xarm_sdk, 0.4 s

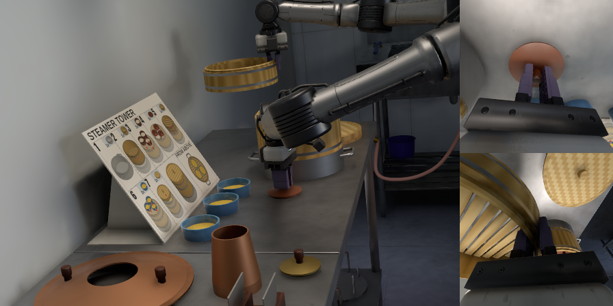R 674 -418 254, 0 0 -100, -93 -36 0, 13. L 528 46 32, 1 0 -100, 5 100 0, 15. Base. Camera 26 1503 557, 39 -88 -27, -92 -36 -13
right.set_servo_cartesian([674.3, -417.8, 253.9, 179.9, 0.0, -68.9])
right.set_gripper_position(117)
left.set_servo_cartesian([528.4, 46.0, 32.3, 179.9, 0.3, 177.4])
left.set_gripper_position(132)
base.move(0.0, 0.0, 0.0)

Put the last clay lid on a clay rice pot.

right.set_servo_cartesian([675.1, -418.1, 254.9, 180.5, 0.0, -68.9])
right.set_gripper_position(0)
left.set_servo_cartesian([528.2, 41.9, 100.9, 179.9, 0.3, 177.4])
left.set_gripper_position(0)
base.move(0.0, -0.1, 0.0)
